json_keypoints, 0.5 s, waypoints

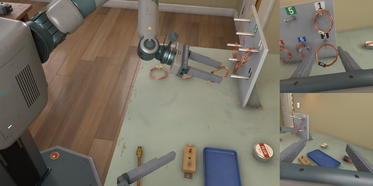R 643 -87 181, 59 80 -7, 80 -59 -6, 128. L 641 391 115, 95 17 -26, 17 -98 0, 71. Camera 638 -363 685, -26 68 -69, 94 35 0
{"right": {"points": [571.9, -183.4, 189.7, 583.3, -43.0, 185.2, 702.1, -130.9, 176.9]}, "left": {"points": [527.4, 370.7, 146.7, 649.3, 345.8, 115.1, 633.4, 435.8, 114.9]}}

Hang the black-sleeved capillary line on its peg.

{"right": {"points": [572.4, -183.3, 189.3, 583.8, -42.8, 184.9, 702.6, -130.7, 176.6]}, "left": {"points": [583.3, 381.1, 110.1, 708.2, 359.2, 94.5, 692.6, 445.3, 94.5]}}
